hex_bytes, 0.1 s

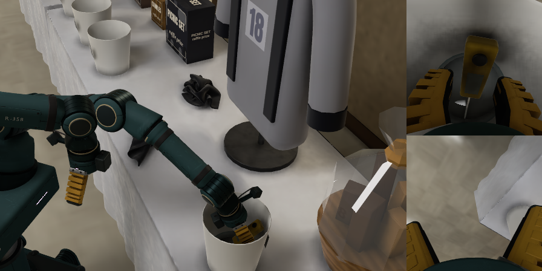R -238 813 803, 0 100 0, 34 0 94, 87. L 143 1086 908, 42 90 11, 26 0 -97, 48. Camera 1219, 2 64 77, 100 -3 0

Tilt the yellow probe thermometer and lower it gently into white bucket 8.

80080080080080080000A82B7FD767800800800779
